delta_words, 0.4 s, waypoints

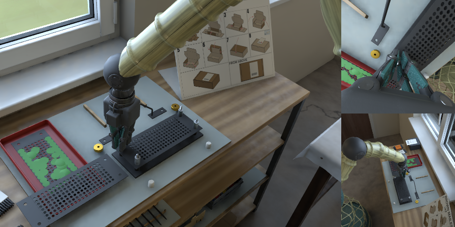R -67 727 695, 0 100 0, 90 0 -45, 8. Base. Camera 798, 6 66 75, 100 -9 0

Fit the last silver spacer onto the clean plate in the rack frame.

R down 9 cw 1 close 2 B500500500
